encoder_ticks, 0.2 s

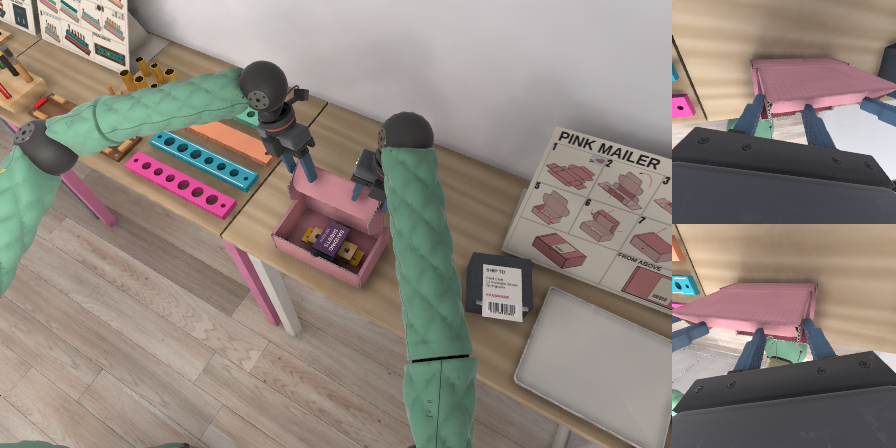R joints 103 30 -86 74 113 -96 26, 906 -111 192, -10 26 -96, 35 -89 -28, 53. L joints 100 29 -81 82 106 -92 54, 876 51 192, 0 -28 -96, -2 -96 28, 54. Torso joints 445. Base. Camera 502 -427 959, 36 37 -86, 64 -76 -7
3220,2391,1066,2887,3328,960,2339,53,3186,2382,1130,2978,3253,1004,2667,54,445,0,0,2048

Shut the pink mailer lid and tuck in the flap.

3216,2397,1070,2907,3326,973,2339,50,3170,2385,1150,2981,3275,1018,2636,68,445,0,0,2048
